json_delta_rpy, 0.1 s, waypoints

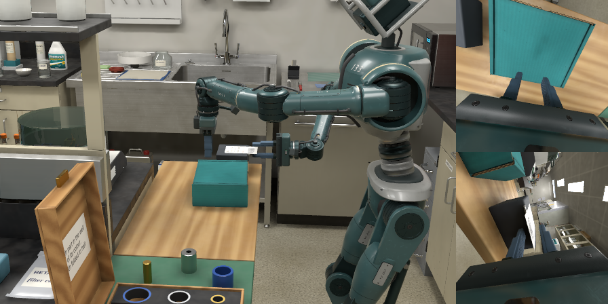R 413 -230 78, 100 0 -3, 3 1 100, 30. L 559 -5 145, -1 0 -100, -3 100 1, 40. Base. Camera 373 1769 760, 7 -94 -33, -100 -7 1

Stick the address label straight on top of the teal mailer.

{"right": {"position": {"x": -0.2, "y": -0.1, "z": -0.2}, "rotation": {"roll": 0.0, "pitch": 0.1, "yaw": 0.0}, "grip": 0.02}, "left": {"rotation": {"roll": 0.0, "pitch": 0.1, "yaw": -0.1}}, "base": {"forward": -0.5, "left": -0.1, "turn_left": 0.0}}
